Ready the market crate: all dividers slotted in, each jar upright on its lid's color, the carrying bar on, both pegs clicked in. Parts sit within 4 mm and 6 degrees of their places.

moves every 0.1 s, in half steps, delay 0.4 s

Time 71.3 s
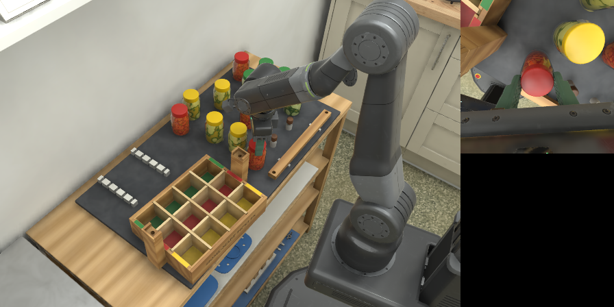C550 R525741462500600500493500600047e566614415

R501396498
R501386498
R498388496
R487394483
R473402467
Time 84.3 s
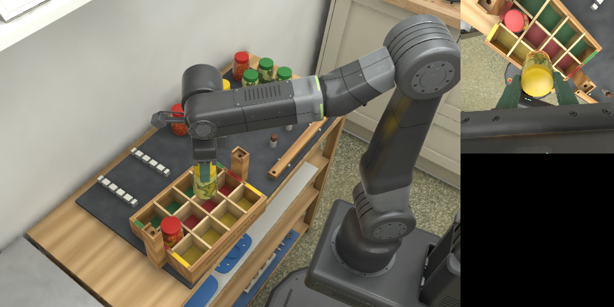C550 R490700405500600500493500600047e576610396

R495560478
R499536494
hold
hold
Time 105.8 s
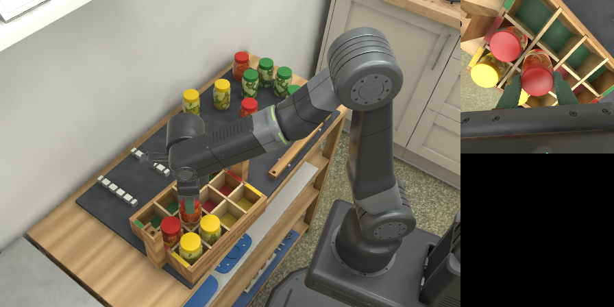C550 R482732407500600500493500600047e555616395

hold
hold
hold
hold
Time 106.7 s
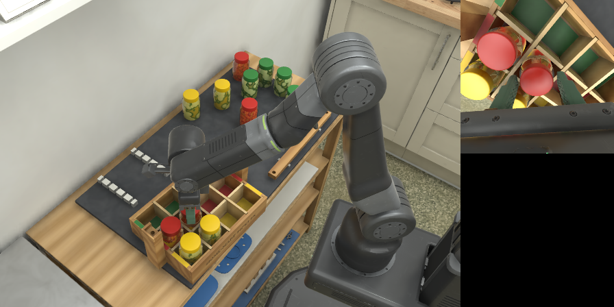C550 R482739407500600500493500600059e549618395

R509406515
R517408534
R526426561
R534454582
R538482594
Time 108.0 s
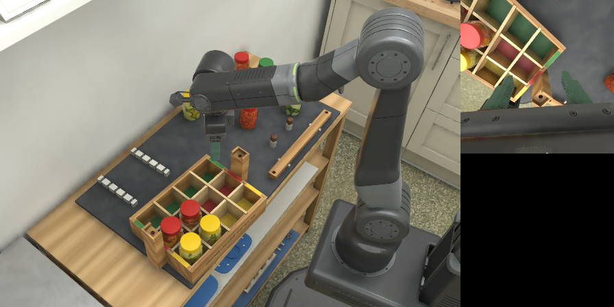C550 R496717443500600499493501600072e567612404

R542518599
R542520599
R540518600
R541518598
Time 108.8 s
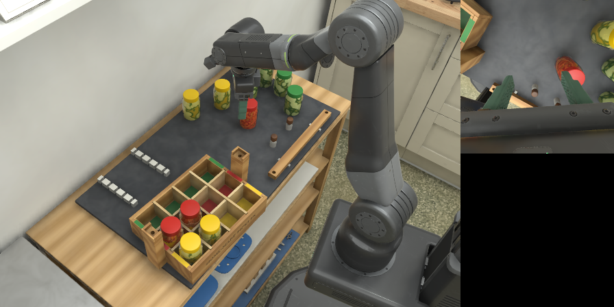C550 R514725486500600499493501600072e562617422

hold
hold
hold
hold
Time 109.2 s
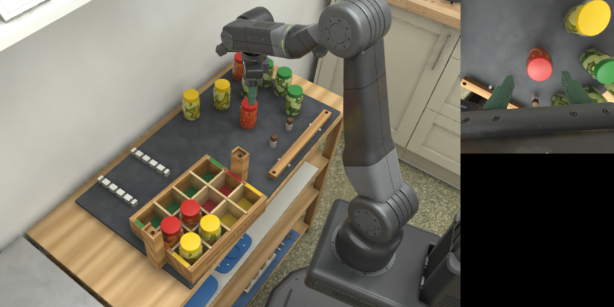C550 R520728502500600499493501600072e560621433

hold
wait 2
R500498496
hold
hold
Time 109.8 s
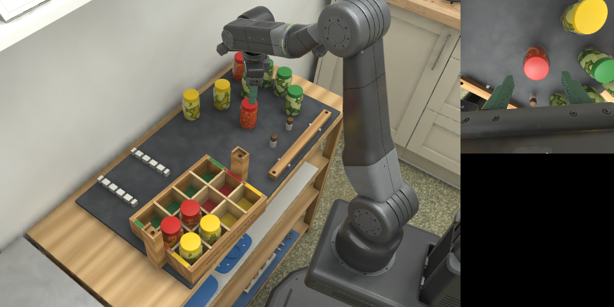C550 R520728503500600500493500600072e559621434

hold
R499528497500500500492
R499558497
R499560497
R502544497
R502524497
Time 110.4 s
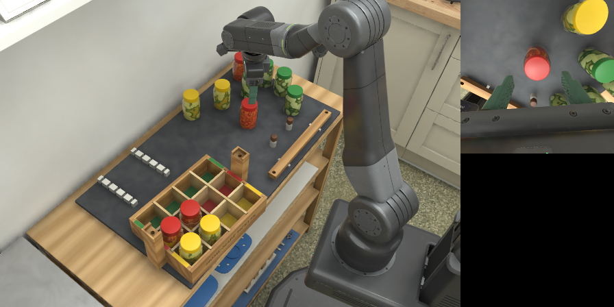C550 R520728502500600500493500600072e559621434

hold
hold
R501496498500500500460
R501498498500500500460
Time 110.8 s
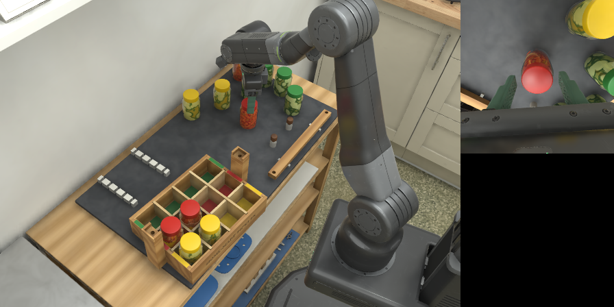C550 R520740502500600500493500600064e556624438

R501498498500500500460
R502498497502500501460
R502498497502500501490
R501498498500500500490
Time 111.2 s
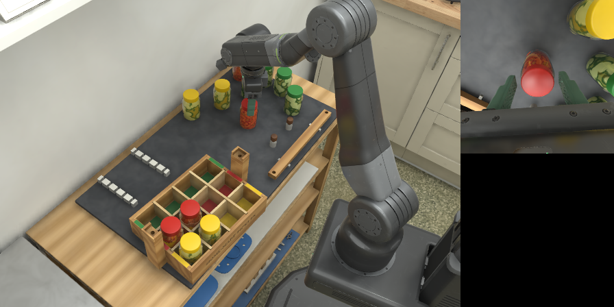C550 R520741502500600500493500600064e555625439

R501498498500500500490
hold
hold
hold
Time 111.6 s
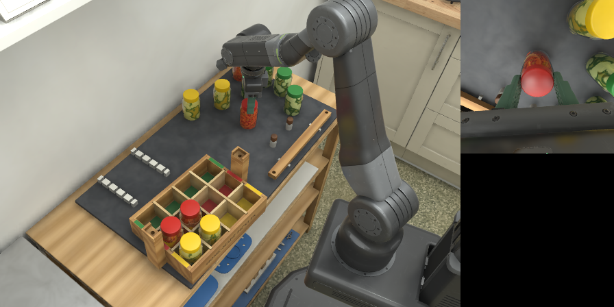C550 R520741502500600500493500600047e555624438

hold
R501474498
R501446498
R500416496
R499396490
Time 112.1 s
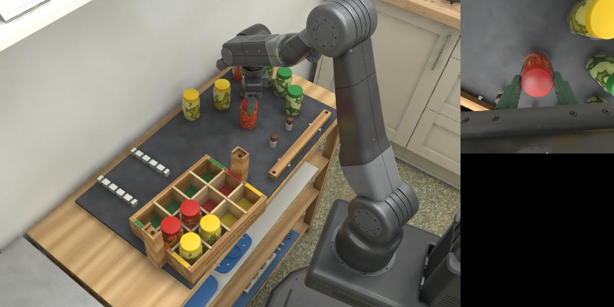C550 R520741502500600500493500600047e555625438

R492392471
R484400450
R477420427
R470440411
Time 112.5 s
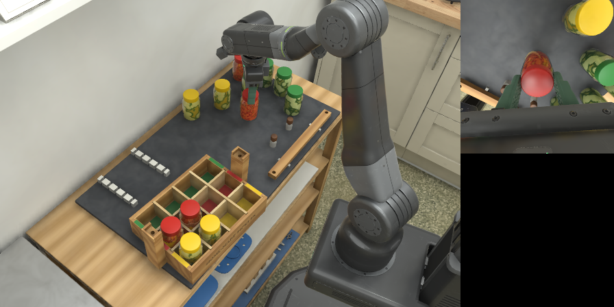C550 R520725501500600500493500600047e561620432

R468460400
R466474395
R466480392
R463484393
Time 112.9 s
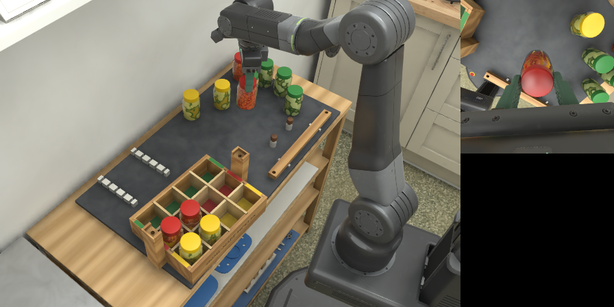C550 R516709490500600500493500600047e566616422

R463486393
R465486394
R465484394
R464488391
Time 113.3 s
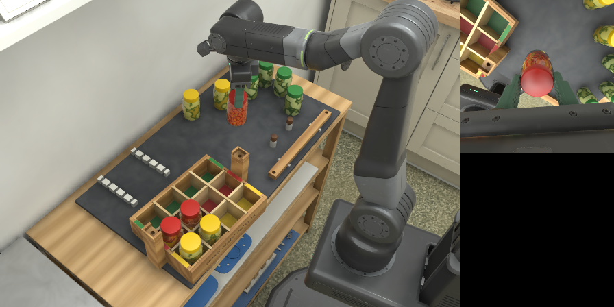C550 R509704468500600501493499600047e572612410

R464498391
R465512396
R470540408
R474564425
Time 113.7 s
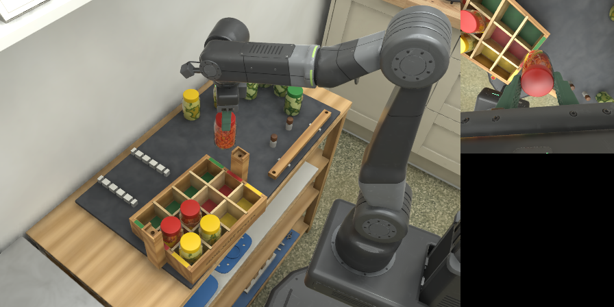C550 R500701442500600501493499600047e577610401

R484572453
R493564477
R499540494
hold
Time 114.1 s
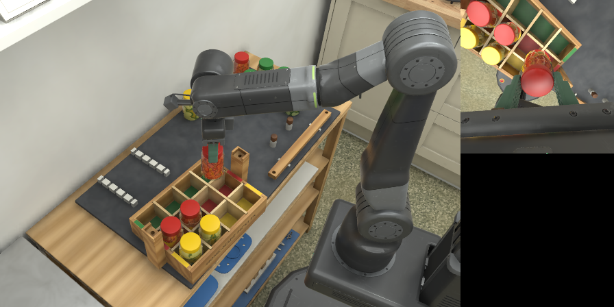C550 R494707424500600501493499600047e576610399

hold
hold
R503498499
hold
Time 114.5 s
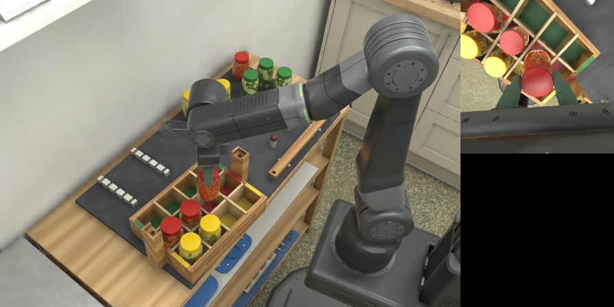C550 R492718419500600500493500600047e569612398

hold
hold
R502498501
R501498503
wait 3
R503524499
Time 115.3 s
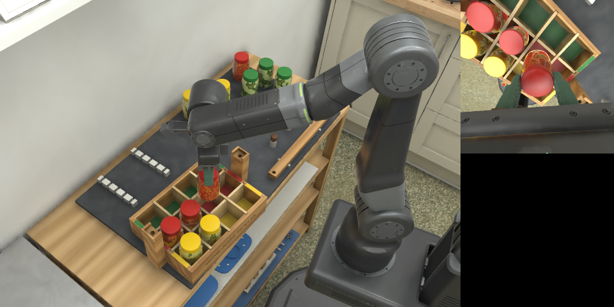C550 R492718419500600500493500600047e569612398

R503550499
R503568499
R503570499
R503562499
R502546501
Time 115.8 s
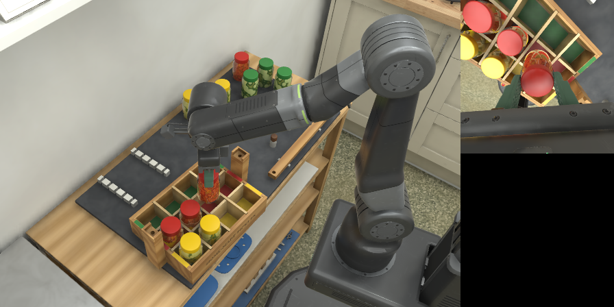C550 R492722419500600500493500600047e568612398

R502526501
R502510501500500500512
R503500499
hold
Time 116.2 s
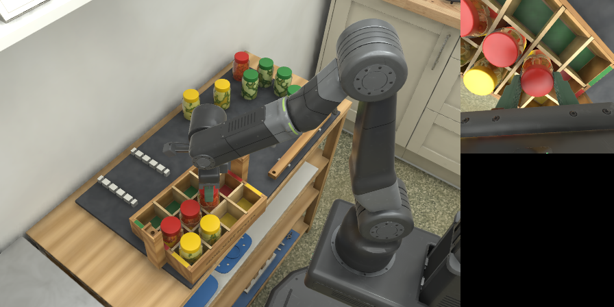C550 R492736419500600500493500600047e558615399

hold
hold
hold
R501462503
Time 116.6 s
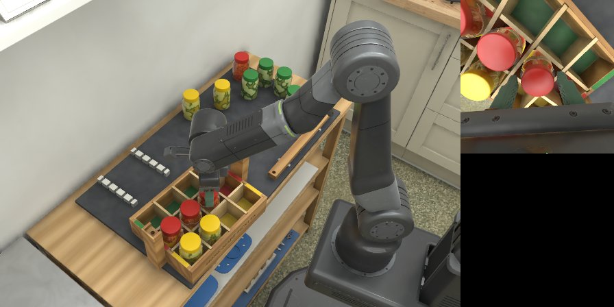C550 R492739420500600500493500600059e556615399

R498428511500500500513
R495426542
R490450576
R485476601
R484496610
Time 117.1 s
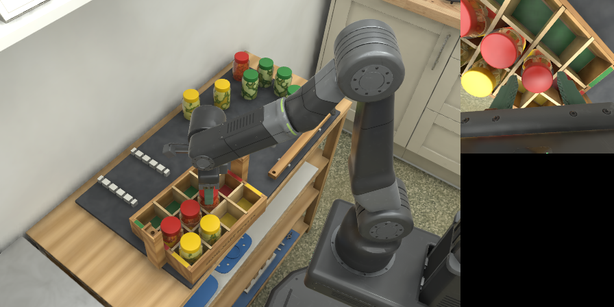C550 R492733420500600500493500600059e558615399

R485506613
R483506612
R484506610
R484506610
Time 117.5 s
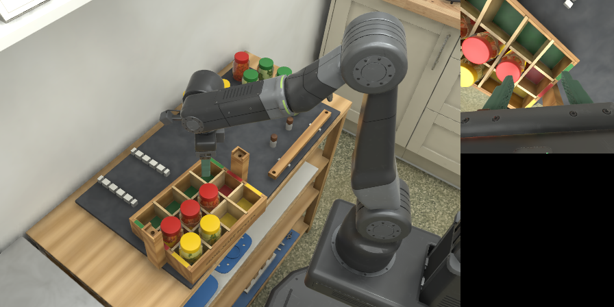C550 R489724437500600500493500600072e560614403

R484506610
R484504610
R484504610
R484504610
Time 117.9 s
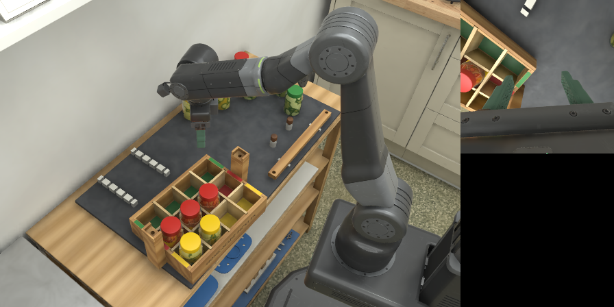C550 R485726464500600500493500600072e549620417

R485506608
R486506607
R488504591
R490502569
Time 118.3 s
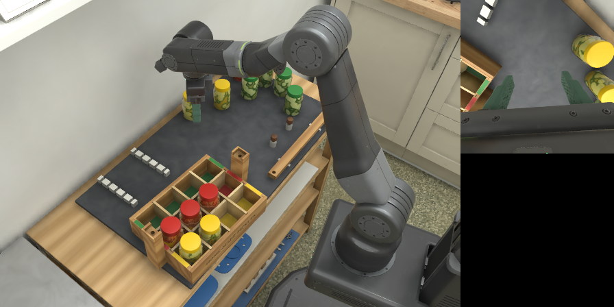C550 R481727485500600500493500600072e543626427

R494500536
R498498511
hold
hold
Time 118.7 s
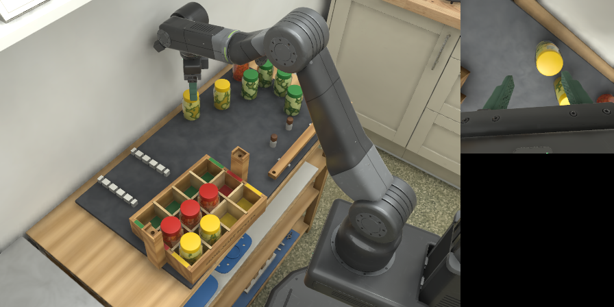C550 R478729508500600500493500600072e535638442

hold
hold
hold
R502498497
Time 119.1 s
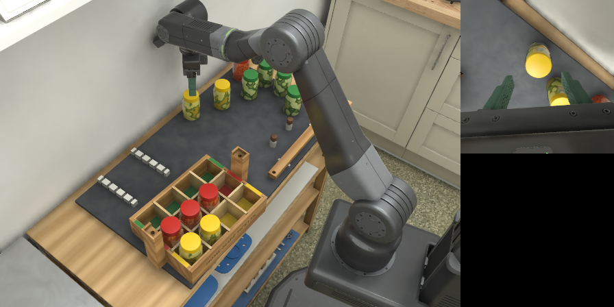C550 R478729510500600500493500600072e534639443

R500498496
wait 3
R500528500500500500492
R496556502
R493560503
R494544501
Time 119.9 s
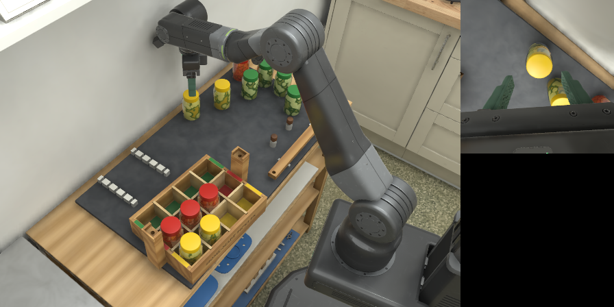C550 R477729510500600500493500600072e534638443

R497522501
hold
hold
R503498499500500500460
